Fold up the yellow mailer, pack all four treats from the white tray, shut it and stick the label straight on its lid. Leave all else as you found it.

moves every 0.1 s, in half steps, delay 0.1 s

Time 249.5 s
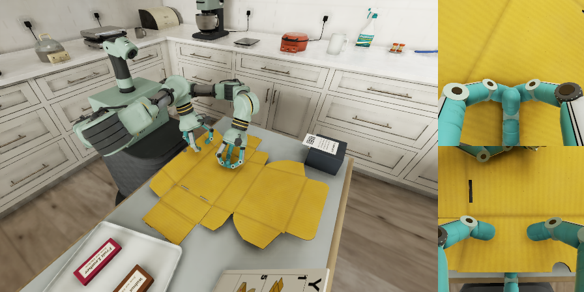C540 R481627399530593480414518453042t500472633i524514632m473515634e429574350 L505635380471584454418453467000t500507632i506497632m509505620e516603474

R489518505498500496500m504497497 Lt500499499
R483532510495500494500m505497497
R482534512496500492500m505497497
R487522508m505497498
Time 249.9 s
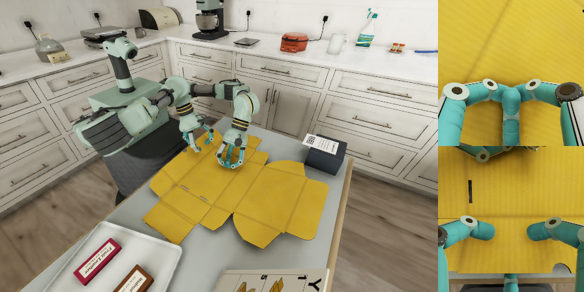C540 R480629400532593479414519453042t500472633i524514632m474515633e429574350 L505635380470584454418453467000t500508632i506497632m509505620e516603474

Li496500499
hold
hold
Rm500500499 Li497499499
Rm499500500
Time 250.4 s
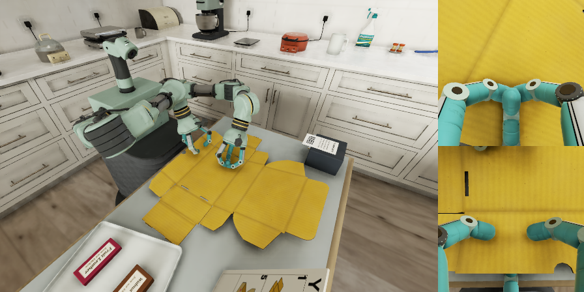C540 R479632401534591478414520453039t500472633i524514632m478513631e430576350 L505635380470584454418453467000t500508632i506497632m509505619e516603474

R487490498500502500500
R468476497501504498500m499500501 Lt500499500
R456466486508512496500m499501501 Li497499499
R461464465515522493500
R476468448520532490500
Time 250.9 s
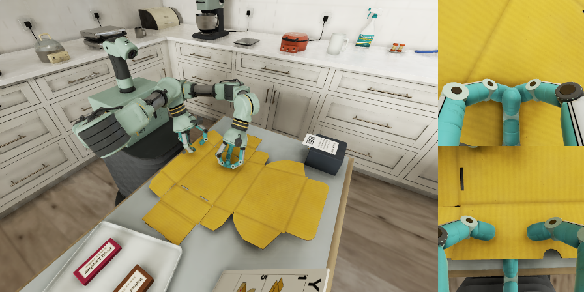C540 R474628400534591479413523457040t500472633i524514632m476514633e427574349 L505635380470584454418453467001t500508632i506497632m509505619e516603474

R486472438523538489500 Lt500500499
R489472437524538488500e445530446 Li497499499
R490472436524540488500
R491472434525540486500m506499498
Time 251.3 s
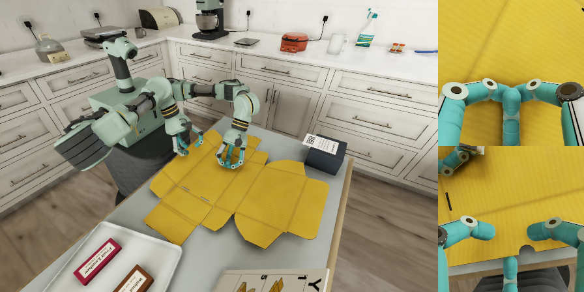C540 R471623390536592483408533479044t500472633i524514632m471515634e418576340 L505635379471584454418453467001t500508631i506497632m509506619e516603474

R492474433525540486500m508498497
R492474433523540485500m510496497
R489474437524538488500m502498499
R489474437522538486500m499500501 L494500498
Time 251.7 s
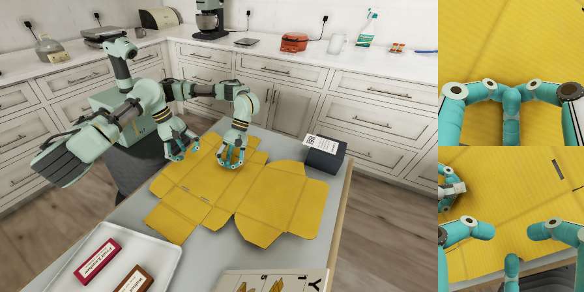C540 R470619379540591488409541506039t500472633i524514632m478514632e408581332 L505635379471584454418453467001t500508631i506497631m509506619e516603474

R489472437524538488500 L494472498
R490474439524540488500m498501501 L493442500500500497500
R489472440524540488500 L490414503498498489500t500499499i497500498
R488472442522540486500 L483412510496498478500
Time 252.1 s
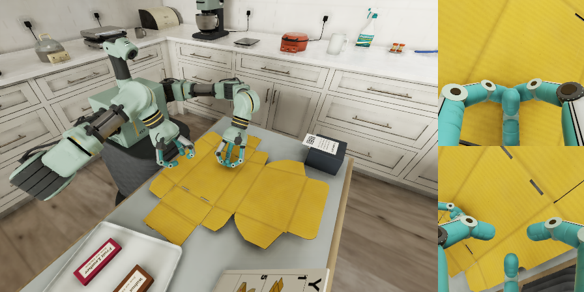C540 R469615369544589491416545532040t500472633i524514632m476514633e398585327 L505631379471584454418453467001t500509632i506494633m508504621e516601473

R488470442522538486500 L475432514495496466500
R489472440522538486500 L471458516495496459500t500498498i497502497e494458518
R491474441524538488500 L471476516493494455500
R493476441524538488500 L470484518494496454500
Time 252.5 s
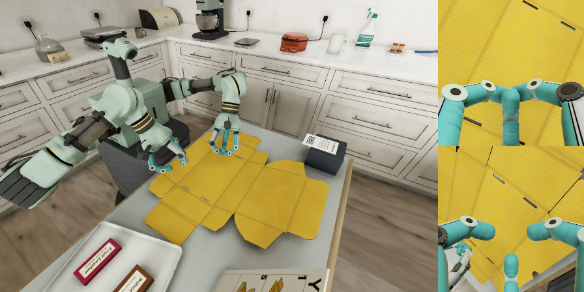C540 R467610358549587492430545555040t500472633i524514632m476514633e390588323 L502620381488587452411469466001t500509633i505494633m508504621e514591476

R497478443525538489500 L468490517492496453500t500498498
R500478446525538489500 L468492517492496453500i496502497
R504480446525538489500 L468494517492494453500
R508482449525538489500 L470496518494494454500
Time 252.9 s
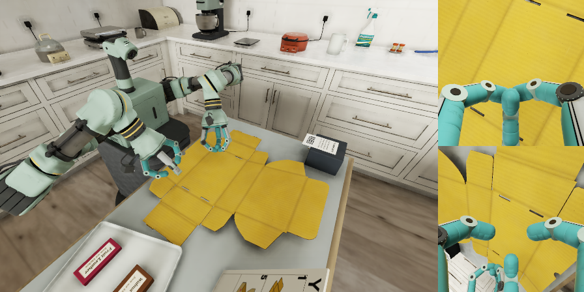C540 R466607348553584494447539575040t500472633i524514632m476514633e384592321 L497619383513584448407493464001t500509633i505494633m508504621e513584478

R512486449525538489500 L468496517494494454500t500497498
R517486453527538490500 L469498515494496454500
R523490455529536491500 L469500515492496453500
R526492457529536491500 L474510516494494454500
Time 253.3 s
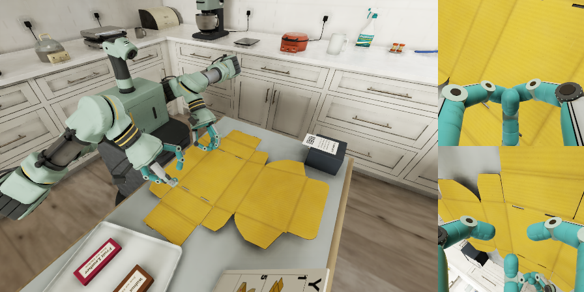C540 R469605340557582494468529590040t500472633i524514632m476514633e381595320 L493618385537575446409517461001t500508633i505494633m508504621e509576477

R532494459530534489500 L476520512494494454500
R535496461530534489500 L484536505495496459500t500497497i496503496
R540498462531534491500 L495552496496498472500
R543502464530534492500 L507562490498498486500
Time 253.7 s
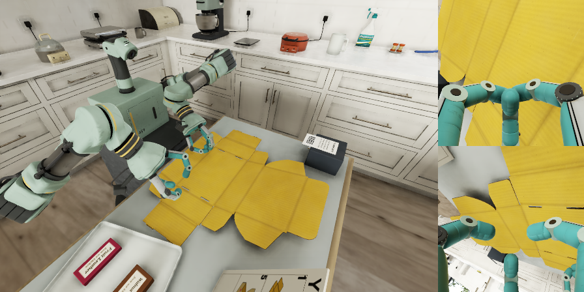C540 R474604332561579497488513599040t500472633i524514632m476514633e383598320 L490622386556561445418538458000t500508633i505494633m508504621e502568471

R549504466532534493500 L514562488
R552506469533534492500 L514556491
R554506470533532492500 L510546493i495503496
R554508470533532492500 L508534496
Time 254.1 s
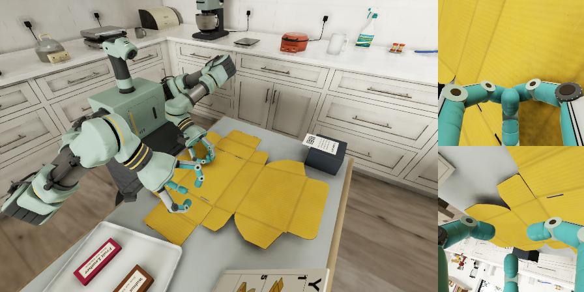C540 R483605326563577500508493599040t500472633i524514632m476514633e388601320 L492632384559559445419540457000t500508633i505494633m508504621e502572465

R556508471533532492500 Li495504496
R559512469533532492500 L506524499
R561514467533532492500 Lt500499498
R559512469533532492500
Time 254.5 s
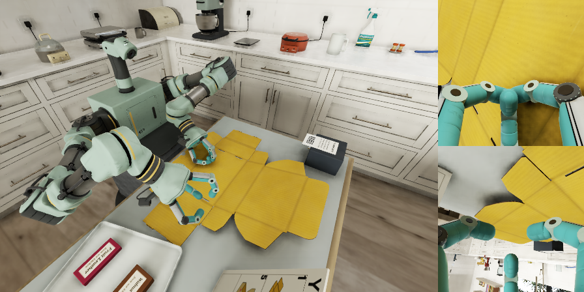C540 R492607321567574503525474593040t500472633i524514632m476514633e395604321 L492633384558558443419539457000t500506632i505493633m508502621e503575464

R559510469535532493500
R558508471533532492500
R559510469533532492500
R559510469533532492500
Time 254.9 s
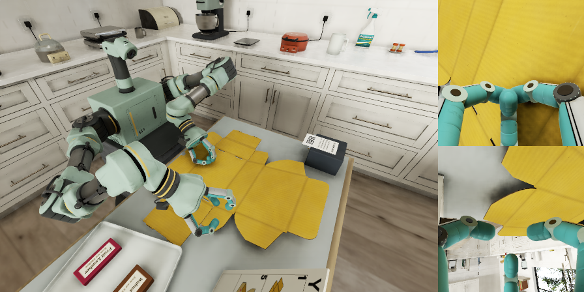C540 R502609316571570504540455580040t500472633i524514632m476514633e403607323 L492633384558559443418538457000t500505632i505493633m508502621e504575465

R559510469533532492500
R558510471535532493500
R558512471535534493500
R557514469533534492500
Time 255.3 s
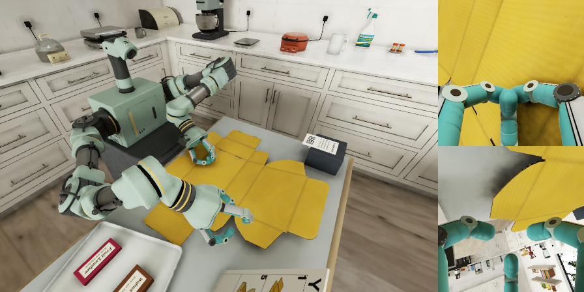C540 R512611310575566505551439561040t500472633i524514632m476514633e411609327 L492633384557559443418538457000t500505632i505493633m508502621e504575465

R558520471533532492500
R549532474527528493500
R535550483519518494500
R519560491510510497500
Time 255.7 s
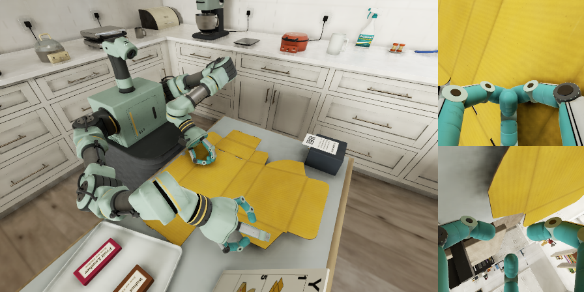C540 R521615306578562503557427538040t500472633i524514632m476514633e419610331 L492633384557559443418538457000t500505632i505493633m508502621e504575465

R506564495
R501548498 Lm491497510
R500530500
Lt500500499
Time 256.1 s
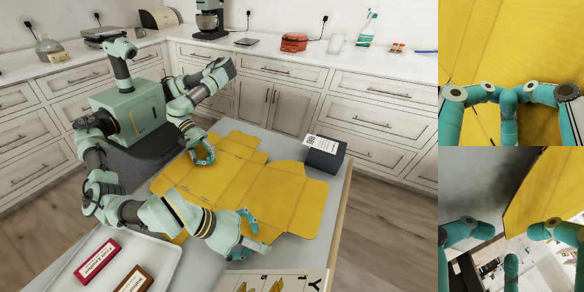C540 R522625305579562503557426535040t500472633i524514632m476514633e419617331 L492633383557559443418538457000t500505631i505493633m508502621e504575465

hold
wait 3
R500500503
hold
hold
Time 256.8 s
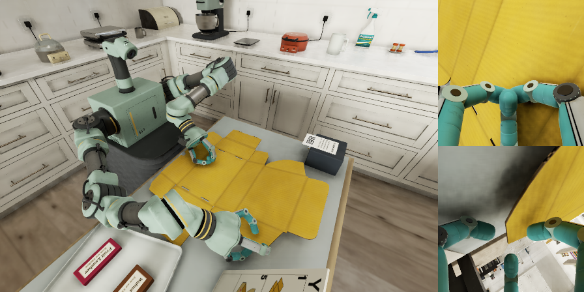C540 R522625305579562503557426535040t500472633i524514632m476514633e419618331 L492633384557559443418538457000t500505632i505493633m508502621e504575465

Lt500501499
Lm491496510
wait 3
R502498501e494490498
Re486476492
R502498501e482466487
Re481464489 Le496508485
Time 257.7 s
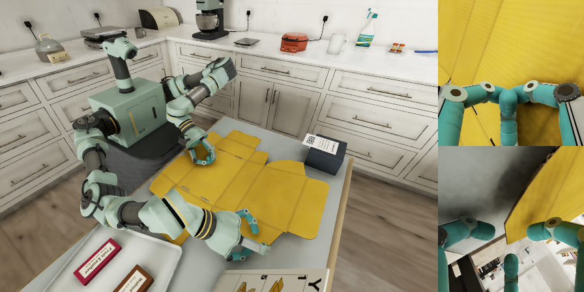C540 R523626305579562503557426535040t500472633i524514632m476514633e418617330 L492633383557559443418538457000t500505631i505493633m508501621e504575465

R499500502e484464491
Re486462492
Re486466495
Re488462496
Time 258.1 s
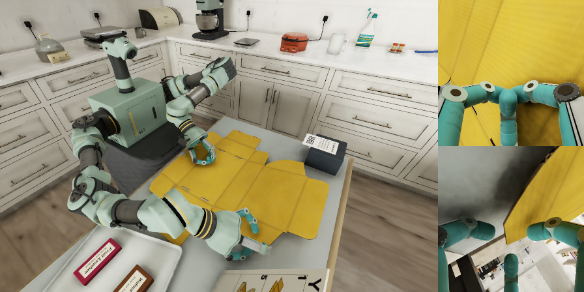C540 R523626305579562502557426535040t500472633i524514632m476514633e414611328 L492633383557559443418538457000t500505631i505493633m508501621e504575465

Re491464499 Le502514487
Re493460500
Re493460503
Re498464503
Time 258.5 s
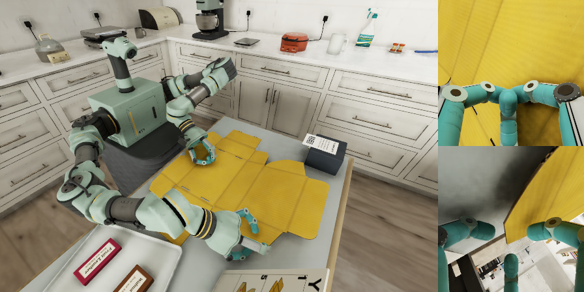C540 R523625305579562502557426535040t500472633i524514632m476514633e412605328 L492633383557559443418538457000t500505631i505493633m508501621e504575465

Re498460506
R499500502
Re502476504
hold
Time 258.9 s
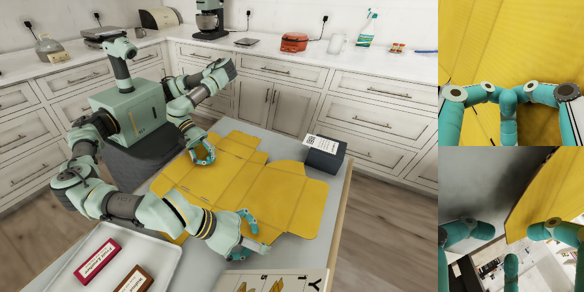C540 R523625305579561502557426535040t500472633i524514632m476514633e411598328 L492633383558559443418538457000t500505631i505493633m508501621e504576465

hold
hold
hold
R514498515
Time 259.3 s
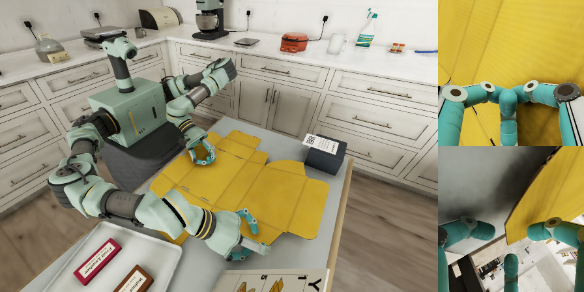C540 R522625305579562503557426535040t500472633i524514632m476514633e411597328 L492633383558559443418538457000t500505631i505493633m508501621e504576465

R523498529500498500500
R528488540496492499500
R521478542488486499500
R507462535480476498500
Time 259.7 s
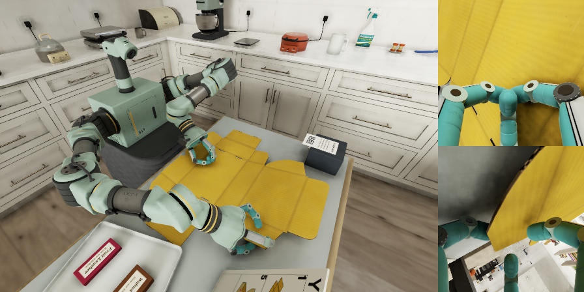C540 R526625309579562504556426537040t500472633i524514632m476514633e413596329 L492633383557559443418538457000t500505631i505493633m508501621e504576465

R493452530472470497500
R481448523469468495500
R475448521467466494500
R472452522466466495500t500501500
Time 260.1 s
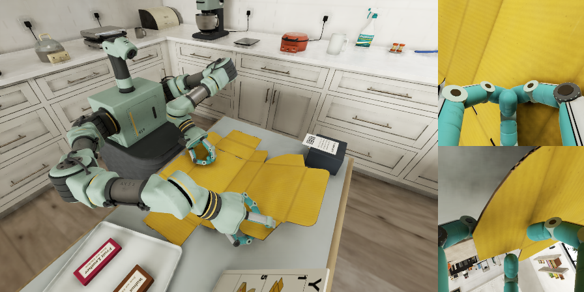C540 R525617314579561507547432557041t500471633i524514632m476514633e412593330 L492633383557559443418538457000t500505631i505493633m508501621e504576465

R471456523466466495500
R468458524466466495500
R467462525467466494500
R464464523466466493500t500501499
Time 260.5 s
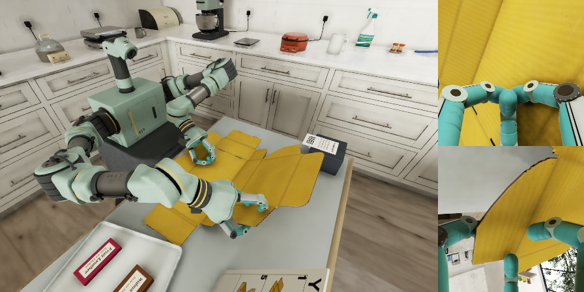C540 R520610318579560511532444577040t500472633i524514632m476514633e407590328 L492633383557559443418538457000t500505631i505493633m508501621e504576465

R462466525466468493500
R460470525466468493500
R461470526466468493500
R458474527467466491500
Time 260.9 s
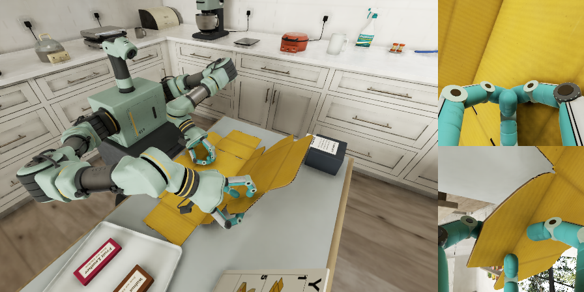C540 R513605322580559514514460591040t500472633i524514632m476514633e401588326 L492633383557559443418538457000t500505631i505493633m508501621e504576465

R457476526467466491500
R453478528469466492500
R450480528467466491500
R446482530467466491500
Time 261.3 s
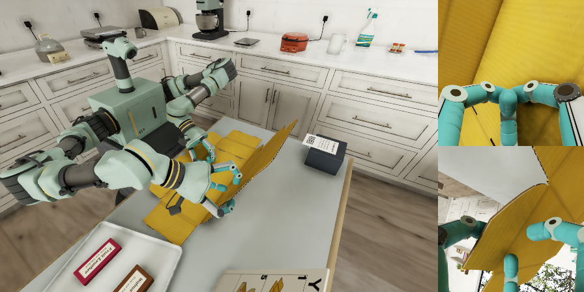C540 R506601327579558518493478597040t500472633i524514632m476514633e394587325 L492633383557559443418538457000t500505631i505493633m508501621e504576465

R443484531468466489500
R439488533468466489500t500502499
R435490535468466489500
R431496537468468489500
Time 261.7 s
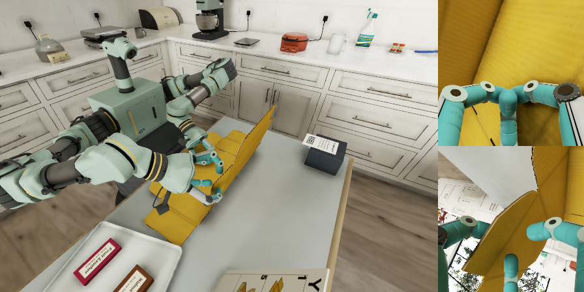C540 R497599332579557523473498596040t500472633i524514632m476514633e385588323 L492633383557559443418538457000t500505631i505493633m508501621e504576465

R427502539468468489500
R421510541468466489500
R417516543468466489500
R413526546469466488500
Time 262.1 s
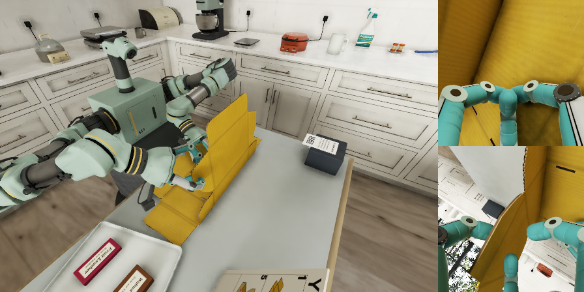C540 R484599338578556527456518588040t500472633i524514632m476514633e374590321 L492633383557559443418538457000t500505631i505493633m508501621e504576465

R414536547471466489500
R416548545474466488500e421536500 Lm491496510
R421556541475468490500
R433556535480474490500 Lt500502500
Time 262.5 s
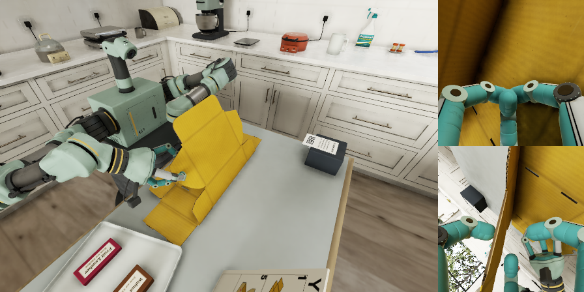C540 R469606346576556532442536574040t500472633i524514632m476514633e361596320 L492633383558559443418538457000t500505631i505493633m508501621e504576465

R450548528483480493500
R470532518
hold
Rt500501499
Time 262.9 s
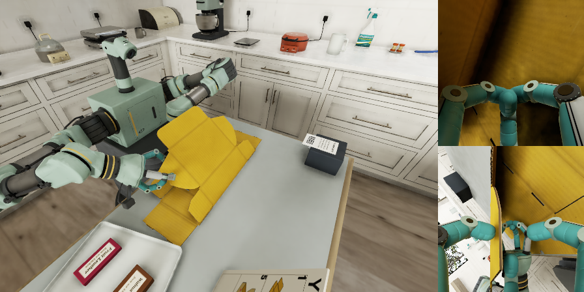C540 R461613350575556535437545563040t500472633i524514632m476514633e351601321 L492633383558559443418538457000t500505631i505493633m508501621e504576465

hold
hold
R506496499
R517480493506506502500
R535462483511512505500
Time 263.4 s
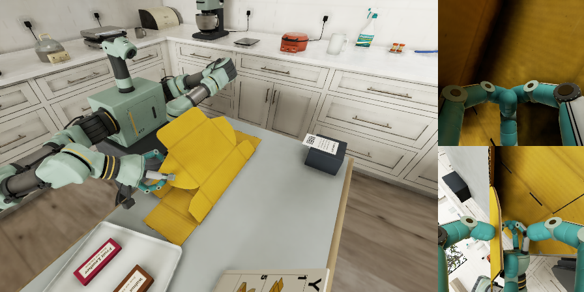C540 R461613350575556536437544563040t500472632i524514632m476514633e351602321 L492633383558559443418538457000t500505631i505493633m508501621e504576465

R560444472519522508500
R580436461523528512500t500501500
R592440455528532513500
R596450453528534513500e588452504
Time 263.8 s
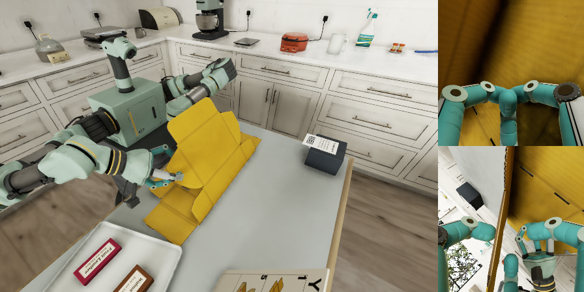C540 R471605345576556533443534575040t500473632i524514632m476514633e359597320 L492633383558559443418538457000t500505631i505493633m508501621e504576465

R593464454528534513500t500500501
R590476454528534513500
R586488456529534511500
R583496457530532509500
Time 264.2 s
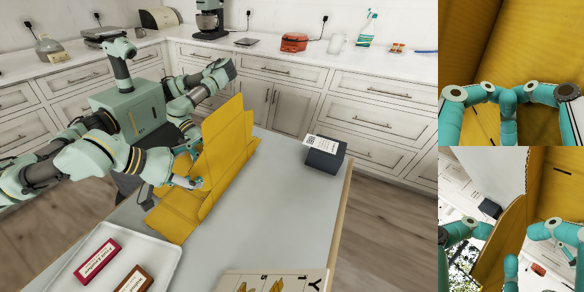C540 R486599337577557527457516589040t500473633i524514632m476514633e374590321 L492633383558559443418538457000t500505631i505493633m508501621e504576465

R578504460530532509500t500499500
R571508463530532509500
R562512469527530510500
R552512476524528508500
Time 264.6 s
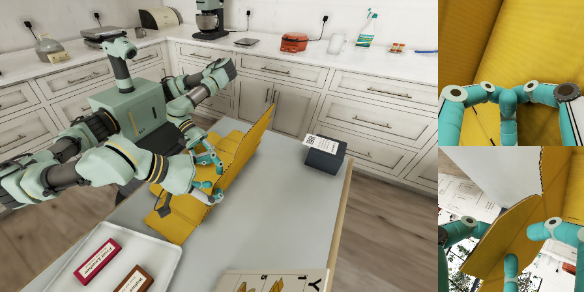C540 R499599330578557524473497596040t500472633i524514632m476514633e386588323 L492633383557559443418538457000t500505631i505493633m508501621e504576465

R533508485516518505500
R517504493
hold
R502498501500502500500
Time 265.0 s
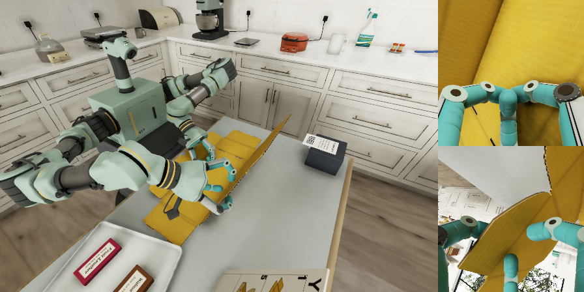C540 R505601327579558521483487598040t500472633i524514632m476514633e392588324 L492633383557559443418538457000t500505631i505493633m508501621e504576465

hold
hold
hold
R488502476
R474506454497496500500
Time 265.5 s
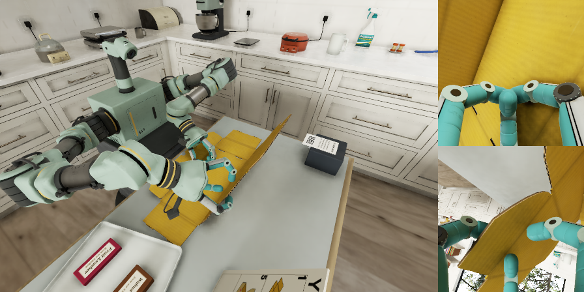C540 R505601327579558520484487598040t500472633i524514632m476514633e392588324 L492633383558559443418538457000t500505631i505493633m508501621e504576465

R468512442490488497500
R469516451481478496500
R478520469472470494500
R484520481469468495500
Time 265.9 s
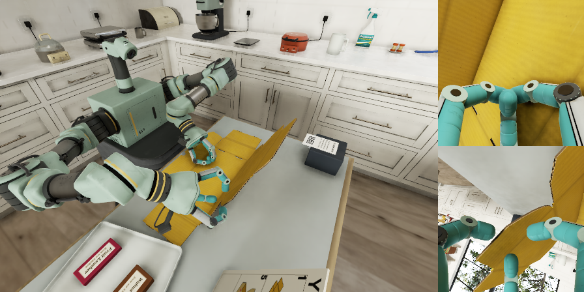C540 R500603320579558522478492597040t500472633i524514632m476514633e389590323 L492633383558559443418538457000t500505631i505493633m508501621e504576465

R489520492467466494500
R492518497469466492500
R494518501467464491500
R494518501466464493500
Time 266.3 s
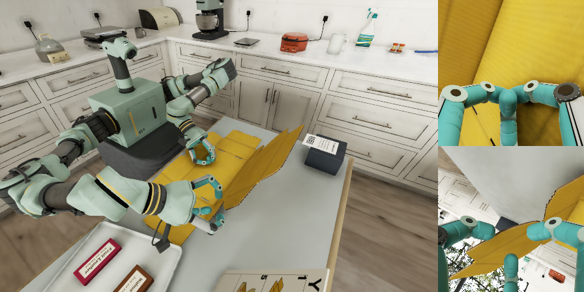C540 R498606317576559526460511591040t500472633i524514632m476514633e389593322 L492633383558559443418538457000t500505631i505493633m508501621e504576465

R495518504466464493500
R495518504467464494500
R495518504467464494500
R496516505467464494500
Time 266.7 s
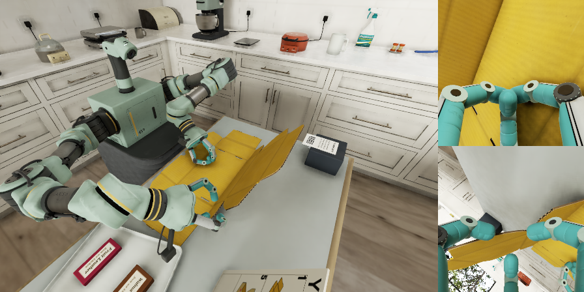C540 R497609317573561530443530577040t500472633i524514632m476514633e391594322 L492633383558559443418538457000t500505631i505493633m508501621e504576465

R495516506466466493500
R496516505469468492500
R495512504477476494500
R499506502
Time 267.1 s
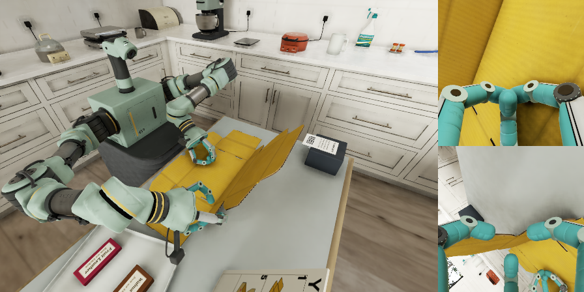C540 R496613318569564533431545557040t500472633i524514632m476514633e392594322 L492633383558559443418538457000t500505631i505493633m508501621e504576465

hold
R502498501
hold
hold
R499504502490490497500
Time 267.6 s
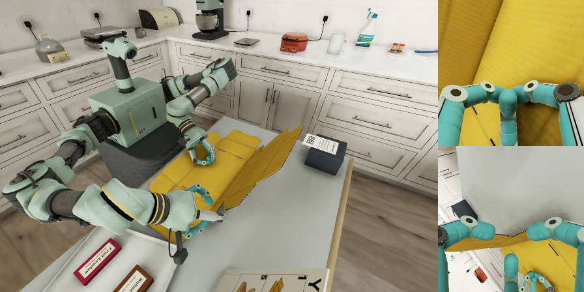C540 R495613318568565533429549550040t500472633i524514632m476514633e392595322 L492633383558559443418538457000t500505631i505493633m508501621e504576465

R498510503479478495500
R495516504471466492500
R495518504473462490500
R495518504475460487500
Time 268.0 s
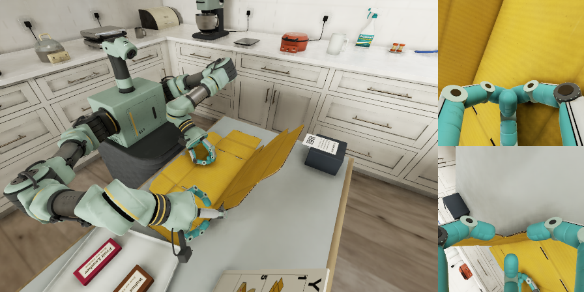C540 R495615319566567534425556535040t500472633i524514632m476514633e393595322 L492633383558559443418538457000t500505631i505493633m508501621e504576465

R495518504475460487500
R495518504475462484500
R495518506473462486500
R495518506473462486500
